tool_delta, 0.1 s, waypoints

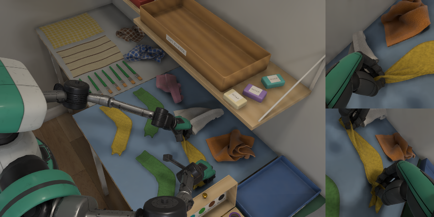R 144 1077 599, 0 100 0, 62 0 78, 0, tips 16 45 121, 21 58 124, 4 57 124, -12 55 122, -27 57 109. L 94 1077 788, 1 100 1, -83 1 -55, 0, tips 16 -44 122, 20 -59 124, 4 -59 124, -12 -57 122, -27 -59 109. Base. Camera 1092, 1 75 67, 100 -1 0

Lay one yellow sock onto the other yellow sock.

R499499504501499501500t502511496i499491497m500498500r500500500l500500500 L500501503500500499499t501489495i500509497m500504499r500500500l500500500 B500500500
